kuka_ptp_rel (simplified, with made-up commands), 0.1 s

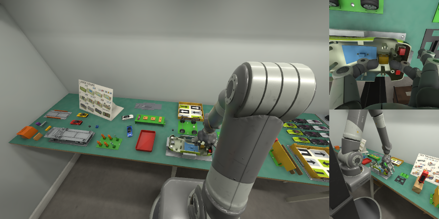R joints -3 16 -14 138 -6 30 73, 410 -79 79, 1 -6 -100, -5 -100 6, 28, tips 0 -26 158, 30 98 174, 0 25 161, -30 98 174. Torso joints 740. Base. Camera 22 163 812, 70 5 -71, 8 -100 0

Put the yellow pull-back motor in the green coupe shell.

PTP_REL {A1 -0.57, A2 -2.43, A3 -0.58, A4 -0.46, A5 -1.88, A6 3.32, A7 -0.15}
GRIP(28.5)
SET_index({index_x 0.0, index_y 7.1, index_z -3.8})
SET_ring({ring_x 0.0, ring_y 7.1, ring_z -3.8})
